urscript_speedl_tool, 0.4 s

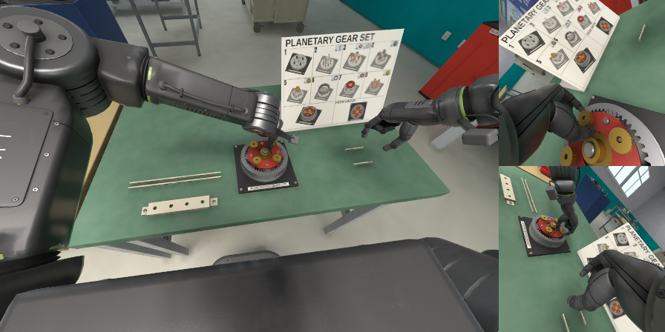R 302 298 266, 0 100 1, -67 -1 74, 25, tips 12 13 105, 12 66 106, 5 36 62, -9 33 55, -18 33 50. L 72 401 348, 0 100 -1, -39 -1 -92, 15, tips 12 -20 105, 13 -59 105, 5 -37 56, -8 -35 48, -18 -34 44. Base. Head -7 57. Camera 480, 0 84 54, 100 0 0

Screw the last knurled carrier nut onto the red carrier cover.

speedl(in_tool([0.000, -0.001, 0.000, 0.00, 0.00, 0.00]), a=5) # right
rq_move(175) # right
set_thumb([0.000, 0.000, 0.000]) # right
set_index([0.000, 0.000, 0.000]) # right
set_middle([0.000, 0.000, 0.000]) # right
set_ring([0.000, 0.000, 0.000]) # right
set_little([0.000, 0.000, 0.000]) # right
speedl(in_tool([0.000, 0.001, 0.000, 0.00, 0.01, -0.93]), a=5) # left
rq_move(255) # left
set_thumb([0.000, -0.012, -0.003]) # left
set_index([0.001, 0.019, -0.004]) # left
set_middle([0.000, 0.000, 0.003]) # left
set_ring([0.000, 0.002, 0.003]) # left
set_little([0.000, 0.001, 0.003]) # left
set_base([0.000, 0.000, 0.000])
set_head([0.00, 0.00])
